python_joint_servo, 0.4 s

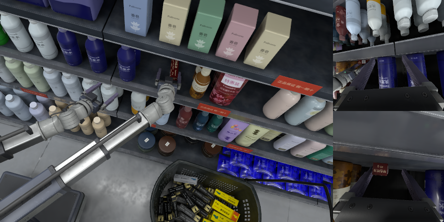R joints 36 147 162 53 -48 -64, 836 -567 890, 89 9 -45, -10 99 0, 80. L joints -47 97 103 -45 -39 52, 666 -328 890, 86 -26 -45, 29 96 0, 80. Torso joints 508. Camera 173 -609 1932, 41 1 -91, 24 -96 10
right.servo_j([0.630, 0.147, 0.162, 0.930, -0.840, -1.109])
right.gripper.move(0.080)
left.servo_j([-0.813, 0.097, 0.103, -0.781, -0.681, 0.906])
left.gripper.move(0.080)
torso.move(0.508)

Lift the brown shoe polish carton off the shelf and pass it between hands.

right.servo_j([0.589, 0.134, 0.149, 0.906, -0.808, -1.074])
left.servo_j([-0.812, 0.097, 0.103, -0.780, -0.681, 0.905])
